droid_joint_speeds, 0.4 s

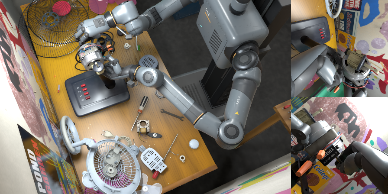R joints 44 12 -20 109 -8 -77 20, 675 -89 391, 63 -10 -77, 77 22 61, 0, tips 15 44 121, 24 50 124, 6 49 121, -14 43 56. L joints 62 70 -65 124 28 -25 -140, 619 3 374, 51 -81 29, -43 5 90, 4, tips 18 -32 108, 25 -60 109, 6 -44 67, -13 -40 60. Torso joints 589. Base. Camera 675 587 1384, -16 -35 -93, -94 33 4

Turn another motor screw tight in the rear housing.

[0.00, 0.00, 0.00, 0.00, 0.00, 0.00, 0.00, 1.00, 0.000, 0.000, 0.000, 0.000, 0.000, 0.000, 0.000, 0.000, 0.000, 0.000, 0.000, 0.000, 0.14, 0.04, -0.04, 0.06, 0.33, -0.10, 0.10, 0.95, 0.000, 0.000, 0.000, -0.001, 0.005, -0.001, 0.000, 0.001, 0.012, 0.000, 0.000, 0.010, -0.001, 0.000, 0.000, 0.000]
